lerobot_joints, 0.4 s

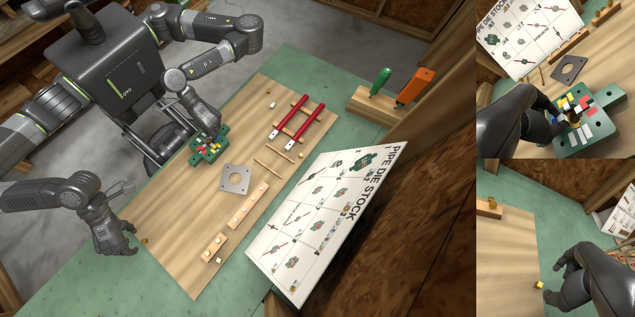R joints 135 68 -121 118 -116 80 -96, 504 -367 87, 0 0 -100, 83 -56 0, 22, tips 15 22 125, 15 73 126, 6 44 74, -10 41 66, -22 39 60. L joints 99 26 -85 129 52 -102 97, 437 34 61, 5 0 -100, -100 -1 -5, 0, tips 15 -38 124, 16 -60 126, 7 -45 62, -10 -43 56, -22 -42 50. Torso joints 166. Base. Camera 819 -164 742, -33 25 -91, 76 64 -10
{"right_j1.pos": 135.2, "right_j2.pos": 68.5, "right_j3.pos": -121.1, "right_j4.pos": 117.9, "right_j5.pos": -115.8, "right_j6.pos": 80.4, "right_j7.pos": -95.6, "right_grip.pos": 23, "right_thumb_x.pos": 14.7, "right_thumb_y.pos": 21.6, "right_thumb_z.pos": 124.5, "right_index_x.pos": 14.9, "right_index_y.pos": 73.0, "right_index_z.pos": 125.9, "right_middle_x.pos": 6.1, "right_middle_y.pos": 43.5, "right_middle_z.pos": 73.7, "right_ring_x.pos": -9.7, "right_ring_y.pos": 40.5, "right_ring_z.pos": 65.7, "right_little_x.pos": -21.5, "right_little_y.pos": 39.0, "right_little_z.pos": 59.7, "left_j1.pos": 98.9, "left_j2.pos": 25.8, "left_j3.pos": -84.6, "left_j4.pos": 128.5, "left_j5.pos": 51.6, "left_j6.pos": -102.0, "left_j7.pos": 97.2, "left_grip.pos": 0, "left_thumb_x.pos": 15.1, "left_thumb_y.pos": -38.0, "left_thumb_z.pos": 124.1, "left_index_x.pos": 15.5, "left_index_y.pos": -60.0, "left_index_z.pos": 125.5, "left_middle_x.pos": 6.9, "left_middle_y.pos": -44.9, "left_middle_z.pos": 62.4, "left_ring_x.pos": -10.2, "left_ring_y.pos": -43.0, "left_ring_z.pos": 55.8, "left_little_x.pos": -21.9, "left_little_y.pos": -42.1, "left_little_z.pos": 50.5, "t1.pos": 166.0, "forward.pos": 0.0, "left.pos": 0.0, "turn_left.pos": 0.0}

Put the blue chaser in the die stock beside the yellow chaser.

{"right_j1.pos": 135.2, "right_j2.pos": 68.5, "right_j3.pos": -121.1, "right_j4.pos": 117.9, "right_j5.pos": -115.8, "right_j6.pos": 80.4, "right_j7.pos": -95.6, "right_grip.pos": 22, "right_thumb_x.pos": 14.7, "right_thumb_y.pos": 21.1, "right_thumb_z.pos": 124.5, "right_index_x.pos": 14.8, "right_index_y.pos": 72.6, "right_index_z.pos": 125.8, "right_middle_x.pos": 5.9, "right_middle_y.pos": 43.5, "right_middle_z.pos": 73.8, "right_ring_x.pos": -9.7, "right_ring_y.pos": 40.5, "right_ring_z.pos": 65.7, "right_little_x.pos": -21.4, "right_little_y.pos": 39.0, "right_little_z.pos": 59.8, "left_j1.pos": 99.9, "left_j2.pos": 26.0, "left_j3.pos": -83.7, "left_j4.pos": 128.5, "left_j5.pos": 53.1, "left_j6.pos": -102.3, "left_j7.pos": 96.7, "left_grip.pos": 3, "left_thumb_x.pos": 14.9, "left_thumb_y.pos": -35.1, "left_thumb_z.pos": 124.2, "left_index_x.pos": 15.0, "left_index_y.pos": -62.8, "left_index_z.pos": 125.6, "left_middle_x.pos": 6.9, "left_middle_y.pos": -45.0, "left_middle_z.pos": 62.4, "left_ring_x.pos": -10.6, "left_ring_y.pos": -42.6, "left_ring_z.pos": 55.8, "left_little_x.pos": -21.5, "left_little_y.pos": -42.1, "left_little_z.pos": 50.3, "t1.pos": 165.9, "forward.pos": -0.1, "left.pos": -0.1, "turn_left.pos": 0.0}
